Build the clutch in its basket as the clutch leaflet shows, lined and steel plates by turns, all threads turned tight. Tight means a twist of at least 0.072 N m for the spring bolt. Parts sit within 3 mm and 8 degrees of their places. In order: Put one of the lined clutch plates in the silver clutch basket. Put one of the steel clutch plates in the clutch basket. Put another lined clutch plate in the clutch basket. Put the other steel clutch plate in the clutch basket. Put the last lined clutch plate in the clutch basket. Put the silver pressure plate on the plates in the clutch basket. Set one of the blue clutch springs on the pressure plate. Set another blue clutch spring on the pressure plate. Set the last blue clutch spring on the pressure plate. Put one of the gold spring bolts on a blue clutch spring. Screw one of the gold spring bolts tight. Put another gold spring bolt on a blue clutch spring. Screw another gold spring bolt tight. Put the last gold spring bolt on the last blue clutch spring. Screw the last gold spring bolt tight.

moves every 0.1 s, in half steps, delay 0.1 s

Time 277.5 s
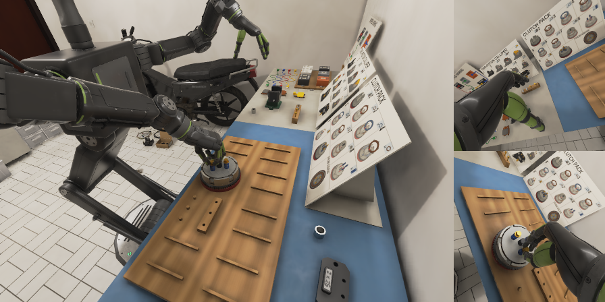C537 R481601373500600500597500523005t515536624i524556625m506556625r490540563l479539557e423516308 L521547465500600500403500524096t515512623i521394624m504394625r487393622l472396602e465539528

R498498501500602500500m500493496l500500498
R498498501500614500500t502514495r500500497l500500498e580500576
R498500501500616500500t503517494i497490496m499492495l500500498
R497500499500618500500t503519493i497490496m499491495r500501497l500501498e570508586
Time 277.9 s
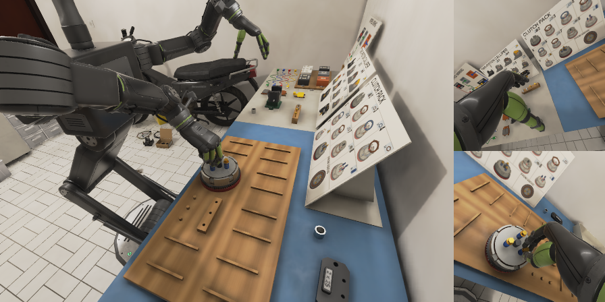C537 R481601373500600500587500452004t514536624i524555626m506556625r490540560l479540554e435517318 L521547465500600500403500523096t515512623i521394624m504394625r487393622l472396602e465539528

R497498499503618501500t504520492i497490496m499490495l500501498
R496500498503618501500r500501498l500501498
R496500498501618502500
R496500498501616502500e530530545
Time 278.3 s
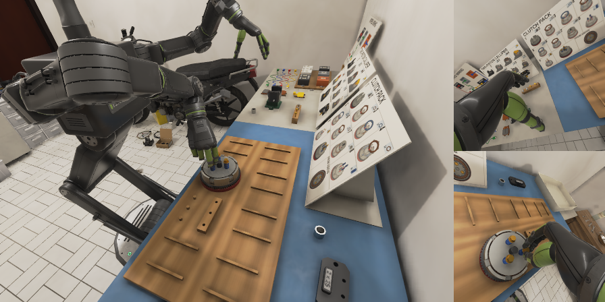C537 R481601373501600500518500402003t513537624i524554625m505555625r490541557l478541552e447520333 L521547465500600500403500523096t515512623i521394624m504394625r487393622l472396602e465539528

R496500498500616500500t505520493r499501499l500501499
R496500498502616499500
R496500498503616501500
R496502498503618501500t507520492r500502499
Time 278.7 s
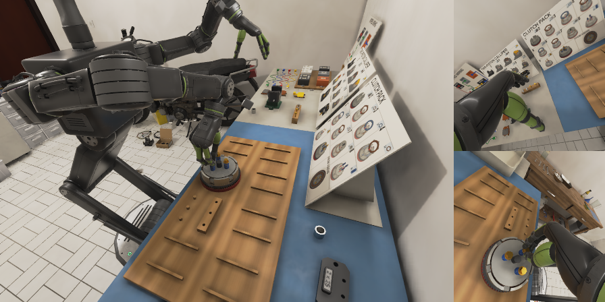C537 R482601374500600499437500422003t512537624i524553625m505556625r490542556l478542551e452527340 L521547465500600500403500524096t515512623i521394624m504394625r487393622l472396602e465539528

R496502498502618499500e497524481
R496502498503618498500
R497502499503616498500t510520492i498493497m500489494
R498502497503618498500
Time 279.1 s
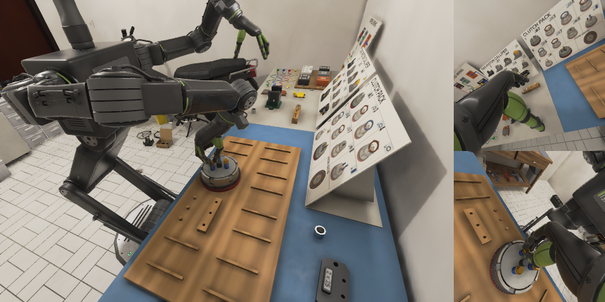C537 R482601373500600499400500498002t510537623i524552624m505556625r490543556l478542551e451532335 L521547465500600500403500524096t515512623i521394624m504394625r487393622l472396602e465539528

R499502498502618496500t512520492e455504426
R499502498501618497500
R501502497501618497500t515519493m500487494
R501502497502620496500e427480424
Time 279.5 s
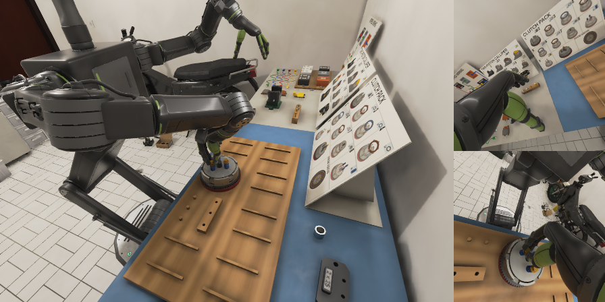C537 R481601373499600499434500575001t507538623i523551624m506558625r490543556l478542551e442533321 L521547465500600500403500523096t515512623i521394624m504394625r487393622l472396602e465539528

R501502497502618496500t517519493i498495498m499487494
R502502496502618496500
R501502494502596496500t510517494i498493497m499489495
R498500494502552496500
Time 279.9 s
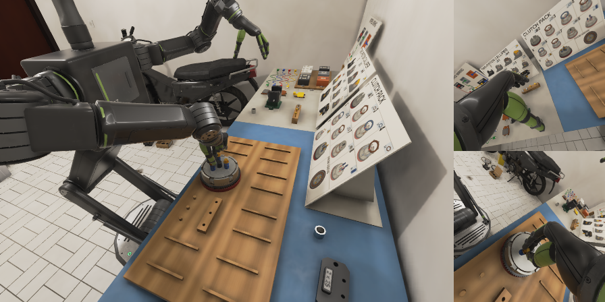C537 R481601374499600500513500599000t506540622i524551624m506557625r490543556l478542551e427527307 L521547465500600499403500523096t515512623i521394624m504394625r487393622l472396602e465539528

R499500496
hold
R499500496498500497500
hold
